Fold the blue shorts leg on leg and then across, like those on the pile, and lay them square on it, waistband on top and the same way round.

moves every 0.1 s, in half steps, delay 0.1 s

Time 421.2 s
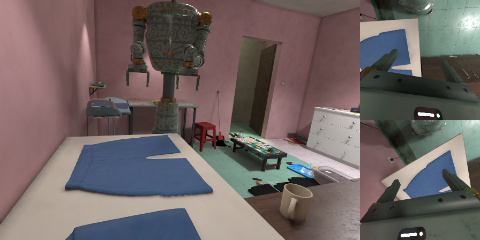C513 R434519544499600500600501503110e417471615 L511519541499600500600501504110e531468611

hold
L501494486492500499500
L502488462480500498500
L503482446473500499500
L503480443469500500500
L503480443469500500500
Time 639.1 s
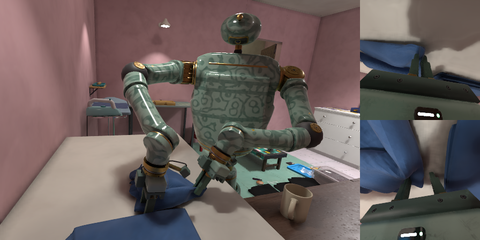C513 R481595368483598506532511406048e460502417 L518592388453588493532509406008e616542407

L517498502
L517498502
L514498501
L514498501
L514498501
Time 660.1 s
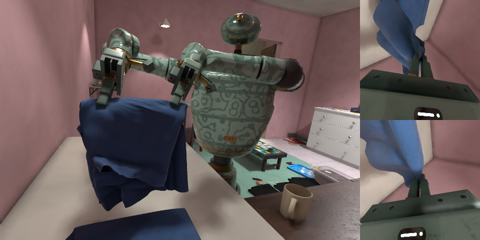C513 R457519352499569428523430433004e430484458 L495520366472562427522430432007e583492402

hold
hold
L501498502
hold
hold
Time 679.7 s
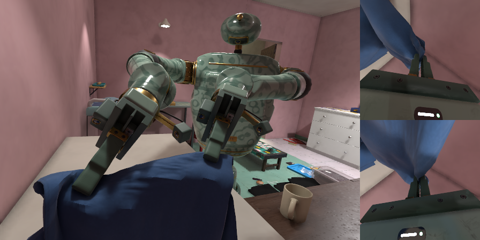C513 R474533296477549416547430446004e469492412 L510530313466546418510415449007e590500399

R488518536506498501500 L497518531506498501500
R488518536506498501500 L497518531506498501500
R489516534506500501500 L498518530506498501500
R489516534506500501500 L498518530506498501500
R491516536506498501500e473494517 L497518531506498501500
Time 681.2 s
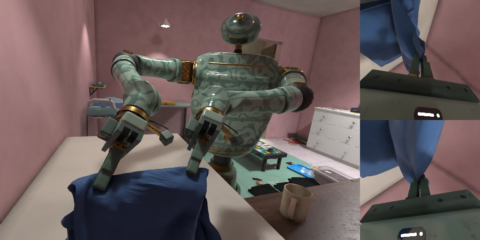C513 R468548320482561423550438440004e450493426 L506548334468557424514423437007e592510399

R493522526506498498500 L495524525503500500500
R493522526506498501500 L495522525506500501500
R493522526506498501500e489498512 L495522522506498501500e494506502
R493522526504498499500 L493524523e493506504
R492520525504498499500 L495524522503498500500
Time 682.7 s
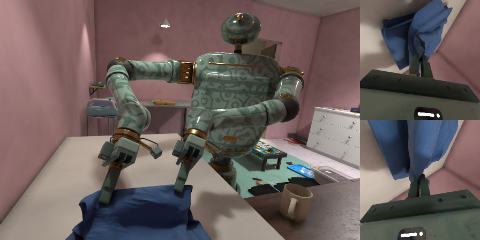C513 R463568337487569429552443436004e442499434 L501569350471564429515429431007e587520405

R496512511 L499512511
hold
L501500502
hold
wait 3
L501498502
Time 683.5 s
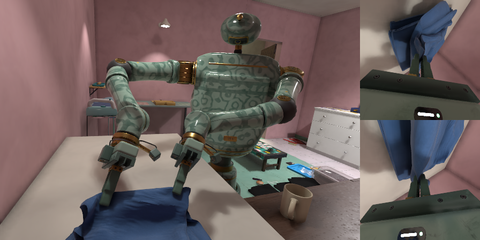C513 R462570338488570430552444435004e441499435 L501570352471564429516430430007e586521405

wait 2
R499508506499498498500 L499506506
R499518511497498497500 L498516510499500498500
R499522514499496496500e493506511 L496520514
R499520514499496496500e495504507 L496520514497500500500
R500518513499496496500 L499522511497500500500
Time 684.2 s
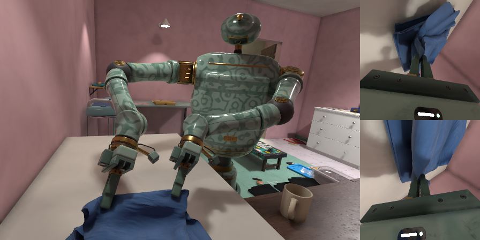C513 R462574340491569428552442437004e440501437 L500574354472563428515429431007e585524407

R500520513499496496500 L499522511
R500520513499496496500 L496520511497500500500
R500520513499496496500 L496520511
R500520513499494496500 L497522513499500498500
R499518511499496496500 L499520511499500498500
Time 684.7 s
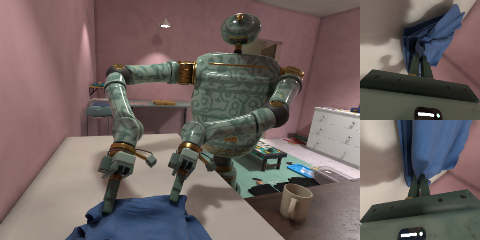C513 R462580343497569427552439440004e439504440 L499580357472562427515427433007e583527410

R498512510500498497500 L498512507
hold
L501500502500500500500
hold
R501500502500500500510
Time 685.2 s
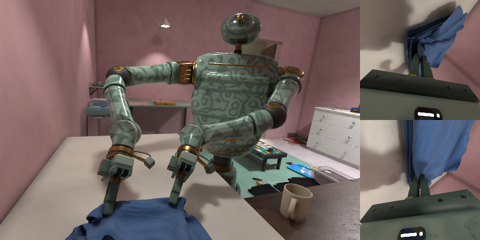C513 R461581344499569427551438441004e438505440 L499582358472562426514427433007e582528411

R501500502500500500505 L500498500
hold
hold
R500498500500498500511
hold
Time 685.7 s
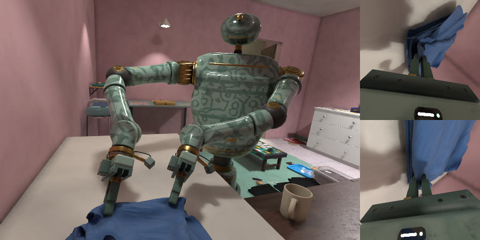C513 R461581344499569427551438441011e438505441 L499582358472562426514427433007e582528411

hold
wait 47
R501500502500500500510
hold
hold
R500498500
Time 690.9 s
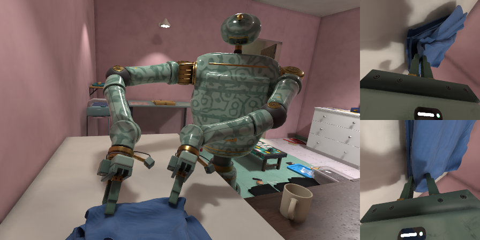C513 R461581344499569427552438441030e438505441 L499582358472562426514427433007e582528411

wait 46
R501496502
R502486512
R501476523500502500503
R500470528
R501470530500500500500
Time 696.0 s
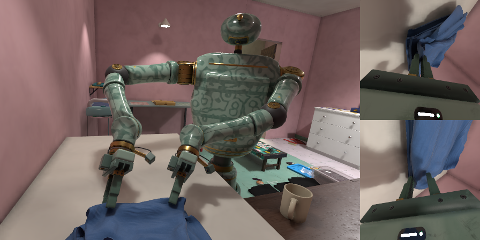C513 R461577348499569427551438441033e435503445 L499582358472562426514427433007e582528411

R502472527
R500472526
R501482517
hold
hold
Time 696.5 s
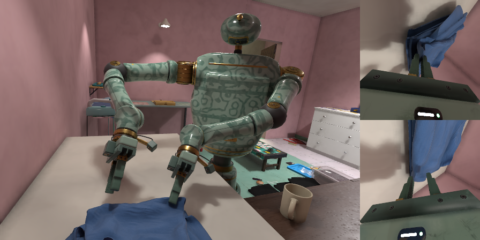C513 R461572353499569427551438441033e432501450 L499582358472562426514427433007e582528411

hold
R512478498507502496510e504476489
R522456495515506493519
R528446493519508492500
R528448493519508492509
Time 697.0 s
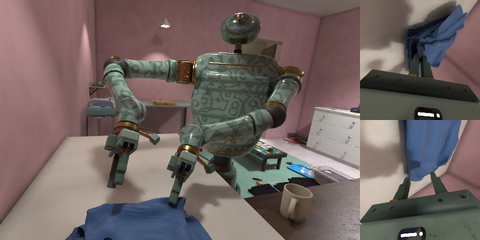C513 R465565352499575434547441434052e434494447 L499582358472562426514427433007e582527411

R525446493518508490500
R526446494518506490509
R526448494518506490500
R528450490519508492506
R536458484518506493500e530464460
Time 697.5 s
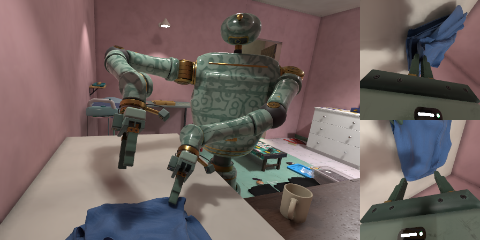C513 R472551350502585447537450422076e438485440 L499582358472562426514427433007e582528411

R544466475515502496507
R547472472514502499500
R547472472516502497507
R547472472516502497500
R547472472514502499506
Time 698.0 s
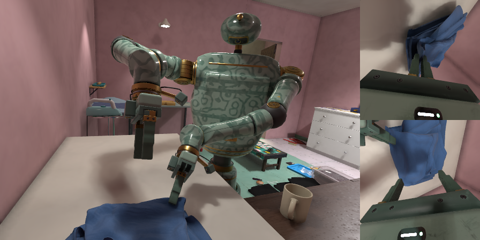C513 R484543343504592460534462414090e450478428 L499582358472562426514427433007e582528411

R547472472514502499500
R548472471514502499507
R547472472514500499500
R547472472513500497507
R546472471513502497500
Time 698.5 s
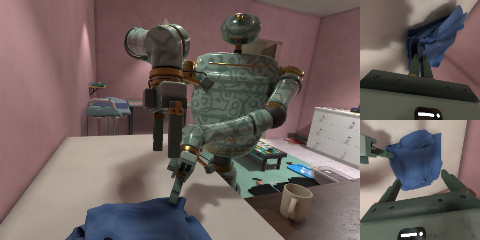C513 R497536335506596474533473409110e466476416 L499582358472562426514427433007e582528411

R543474473513502497500
R529482484509502498500
hold
hold
hold
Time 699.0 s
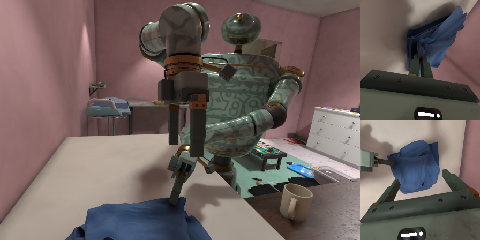C513 R503532332507598480531479407110e476477411 L498582358472562426514427433007e582528411

hold
hold
R479512506498500504494
R457526514497500505489
R447534520495502507500
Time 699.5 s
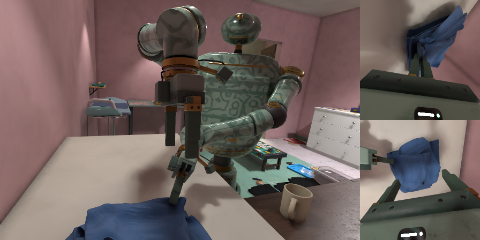C513 R498535333504598479532479408099e472477412 L499582358472562426514427433007e582528411

R447532520495502507494e455500521
R450530518495502507500e461500522
R450530518496502508494
R448532519498502507500
R448532519497502505494
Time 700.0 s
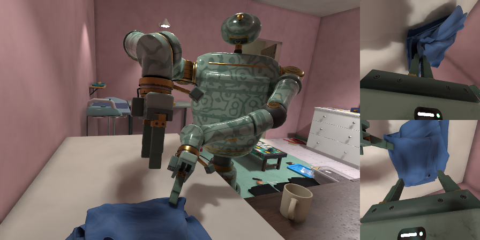C513 R484544337498597475531477408087e461479418 L499582358472562426514427433007e582528411

R450532520495502507500
R451532519495502507495
R450530518496500508500
R450532518496500508494
R450532518497502505500
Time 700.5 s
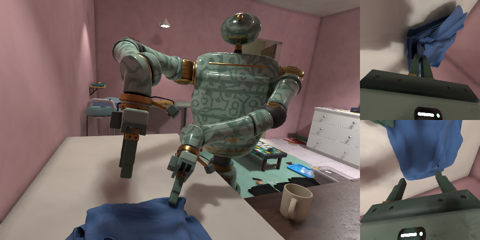C513 R470553342491595471532475409070e453482424 L499582358472562426514427433007e582528411

R450532518497502505497
R460538514497502505500
R472548510497502505496e494514502
R478554508499502506500e500518497
R479552506499500506497
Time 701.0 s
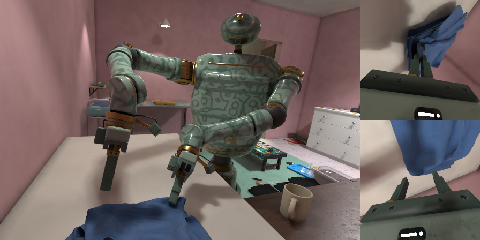C513 R460565345486594469531474408063e449487427 L499582358472562426514427433007e582528411

R479552509498500504500
R479548509497502503500
R488528504
R496508501
hold
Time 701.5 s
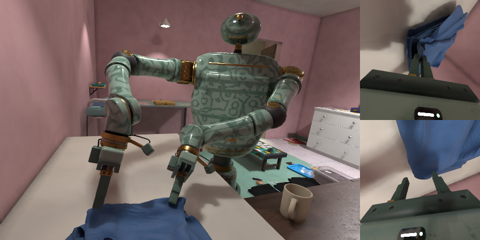C513 R456574346484593468531474409060e448492427 L499582358472562426514427433007e582528411

R501498502
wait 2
R501512502
R504524502e502524496
R504532502501500502500e503528497
R501532502
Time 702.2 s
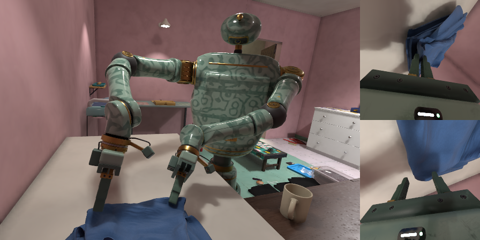C513 R457578347484593468531474408060e449496426 L499582358472562426514427433007e582528411

R501530502
R503528503
R501516502
hold
hold
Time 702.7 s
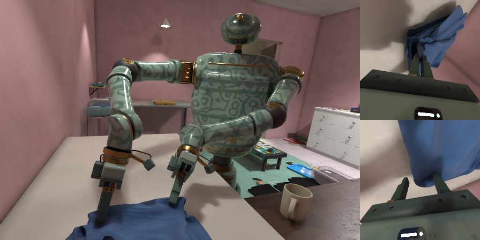C513 R457585347483593468531475408060e450499425 L499582358472562426514427433007e582528411

hold
R501500502
hold
R500502500
R500502500
hold
R501500502
R501502502
R500502500500500500494
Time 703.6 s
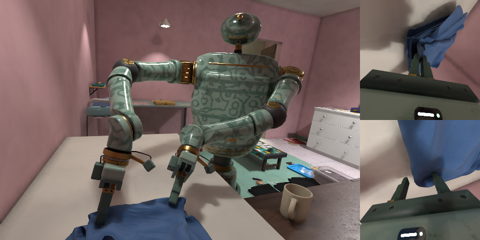C513 R457585347483593468531475408060e450499425 L499582358472562426514427433007e582528411

hold
R502498499500500500493
R502498496
R503498495500500500494
R503500495
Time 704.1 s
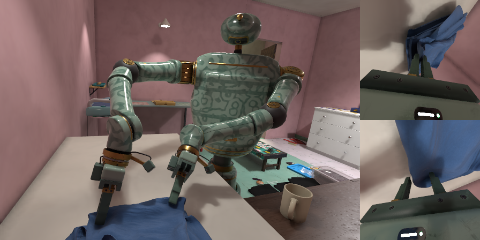C513 R457585346483593468531474408042e451500425 L499582358472562426514427433007e582528411

R502502496500500500492
R502502496
R502500496500500500495
R502500496
R502500496500500500493
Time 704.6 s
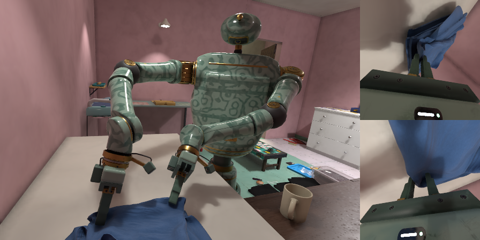C513 R458586344483593468531474408029e452500424 L499582358472562426514427433007e582528411

R503500495
R503500495500500500494
R502500496
R502500496500500500494
R502500496
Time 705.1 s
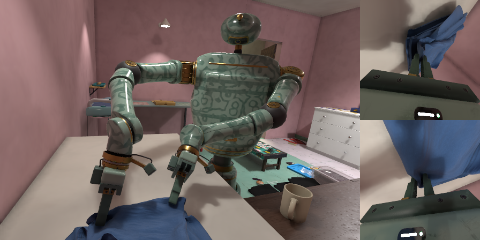C513 R458586343483593468531474408011e453501423 L499582358472562426514427433007e582528411

R503500495500500500496
R503500495
R502502496
R501500494
R502500493
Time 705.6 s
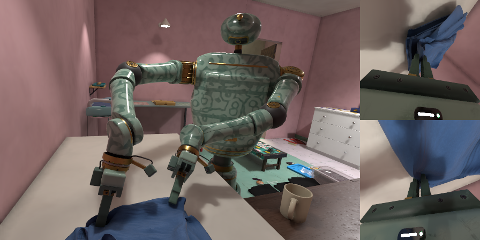C513 R459586342483593468531475408006e454502422 L499582358472562426514427433007e582528411

hold
R502502499
hold
R500502500
hold
R502502499
hold
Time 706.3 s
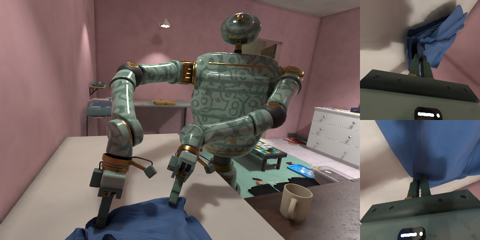C513 R459587341483593468531475408006e455502421 L499582358472562426514427433007e582528411

R500502500
hold
R500502500
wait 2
R500498500
R500494500
R500492500
R501490502498500501500 L501496502
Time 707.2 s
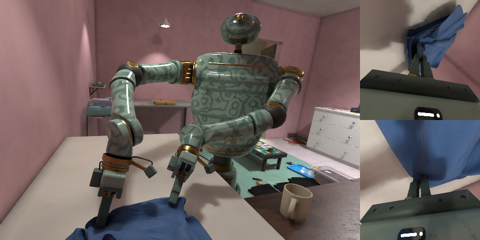C513 R459586341483593468531475408006e455502422 L499582358472562426514427433007e582528411

R501476504494500499500 L501482504504500502500
R500460510490500498500 L498468507508498504500e507480484
R499452514489500496500 L499460508511498504500
R499450514489500496500 L498458510511498504500
R500450513489500496500 L498458510511498504500
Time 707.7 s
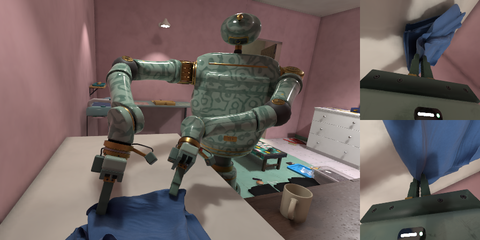C513 R459576343485591461531467411006e447496428 L498574359472566430517432429007e585524407

R501452514489500496500 L498458510511498504500
R499452514489500496500 L498458510509498505500
R498454517489500496500 L499460511509498505500
R498468530492500496500 L499472524512498506500
R497482544e471486544 L498486538515498506500
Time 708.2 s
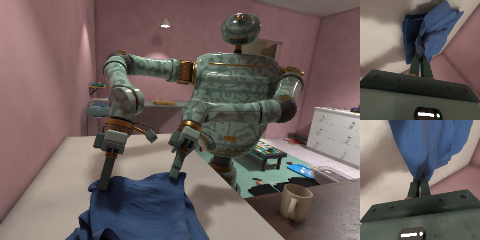C513 R458564348488587452529457415005e439491437 L498564363470571437521440423007e586521405

R496490552497500497500e471492547 L498492545515496506500
R496490552496500498500e472494548 L498492545514496504500
R495490553 L498492545514498504500
R496490552497500500500 L497492547515498506500
R496492552496500498500 L497492544515498506500
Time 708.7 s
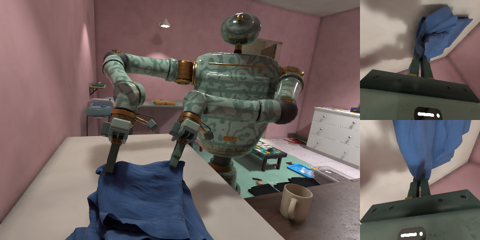C513 R457562362489585449529454416005e432490450 L497562375468578446526452416007e587522405

R496492552 L497492544515498506500e502500499
R496490552497500497500 L498492545514498504500
R496490552496500498500 L498492545514498504500
R496490552 L498490545515498506500
R498492551497500500500 L498492545515498506500
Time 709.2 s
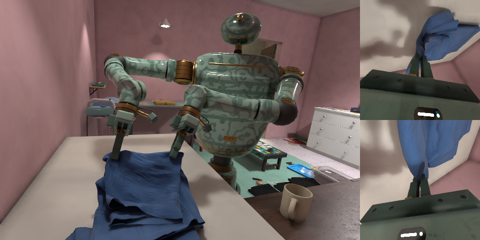C513 R456560376490584446528451418005e427493466 L496560387465583456529465411007e587523406

R498502548499498498500 L499504542511498504500
R498514545500496500500 L499514540508500504500
R498520545500494500500 L500518538508500504500
R500520544 L502520537508500504500
R500518544502496499500 L500520538507500502500
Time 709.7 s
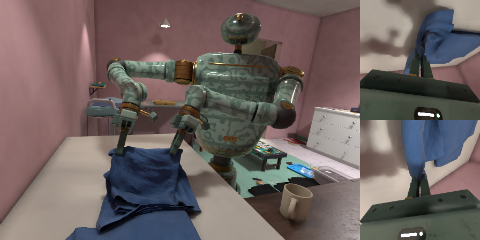C513 R455563389492583445531450419005e425496479 L496564397463585463531474409007e588528407

R500518544502494499500 L500518538507500502500
R500520544500494500500 L499518540510500502500
R500518544500494500500 L500520538510500502500
R500518544500494500500 L502518540508500504500
R500518544500494500500 L502518540507500502500
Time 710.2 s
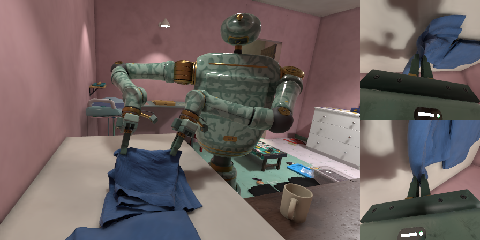C513 R455568400495583445535450421005e426499491 L496569408461587470531482407007e588532410

R500518547 L500520538507500502500
R498520545500496500500 L500520538508500504500
R500520544500494500500 L500518538508500504500
R500520544500494500500 L500520538507500502500
R499526542 L499526537507500502500
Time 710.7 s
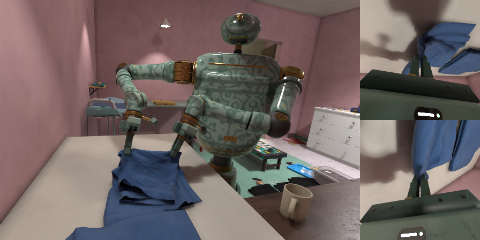C513 R455574412498583445539450423005e428500503 L496575418459588475532488406007e588537413

R498534538502498499500e504492520 L499534534507500502500
R498538535500498500500e502486509 L498538533506500501500
R499540537500498500500e501488507 L498538533504500502500
R498540538500496500500e501490504 L499538534504500502500
R496538537e500490503 L498538533504500502500
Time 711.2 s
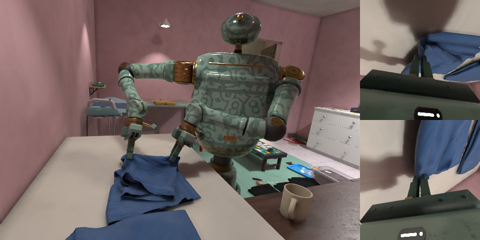C513 R454584422499583445541450424005e429497506 L495585427458588479532493406007e588542418

R496538537e498492501 L498538533505500503500
R498536533500498500500e499498498 L498536530506500501500
R499522521 L500522518
hold
L503502503501500502500
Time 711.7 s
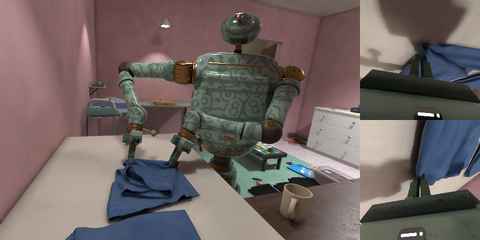C513 R453591428500583445542450424005e429497506 L495591433457588481532496405007e588545421

L501502502
hold
hold
R500498503
R499498506500500500513
R499498506
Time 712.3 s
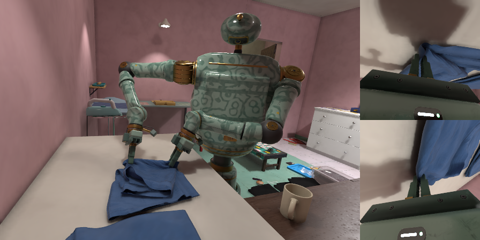C513 R453591429500583445542450424011e429496507 L495591433456588481532496405007e588546421

R498496504500500500517
R498496504
R499494506
R500484510
R501474517
